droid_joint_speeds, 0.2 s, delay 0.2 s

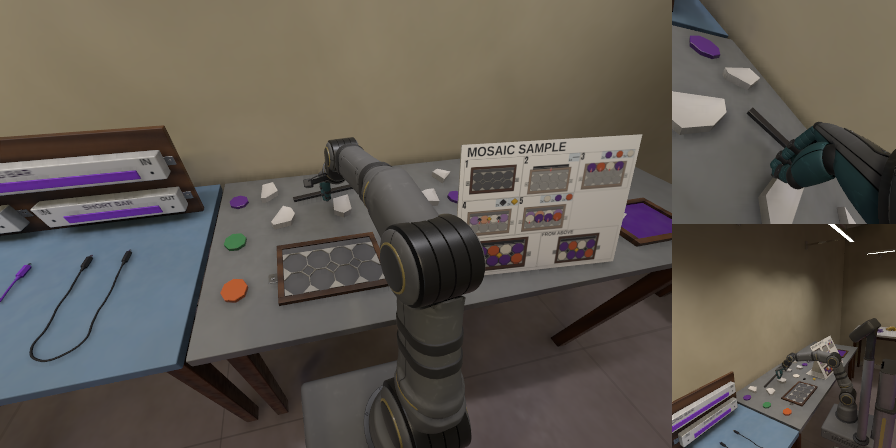R joints -5 15 -1 87 0 40 0, 576 51 910, 0 0 -100, 100 7 0, 0, tips 12 37 103, 18 42 105, 3 42 104. Torso joints 368. Base. Head -12 44. Camera 20 142 1344, 70 -15 -69, -21 -98 0

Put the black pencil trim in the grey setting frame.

[0.17, 0.84, 0.10, -1.21, 0.13, 0.40, -0.32, 0.60, -0.002, -0.006, -0.001, -0.001, 0.009, -0.003, 0.003, 0.011, -0.001, 0.000, 0.000, 0.000, 0.00, 0.00, 0.00]
